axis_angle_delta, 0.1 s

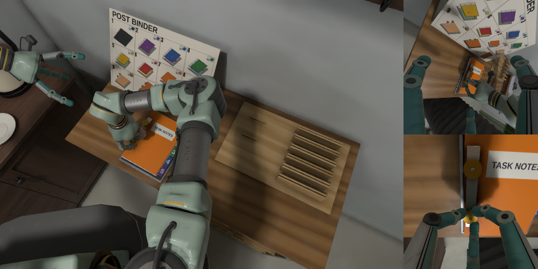R 466 -72 50, 0 -1 -100, -90 -43 1, 18, tips 0 -17 146, 16 1 144, -10 14 145. L 619 65 234, 2 -71 -71, 42 -64 65, 142, tips 0 82 147, 71 -41 147, -71 -41 147. Base. Camera 99 -289 866, 40 -3 -92, -14 -99 -3

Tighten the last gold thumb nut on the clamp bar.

right position: -0.1 0.0 0.1; rotation: 0.00 -0.01 -1.00 33.0; gripper: 0.3; thumb: 0.0 1.5 -0.7; index: -1.9 0.3 -0.7; middle: 1.0 -2.2 -1.0
left position: 0.0 0.0 0.0; rotation: 0.94 0.35 -0.06 0.1
base: 0.0 0.0 0.0
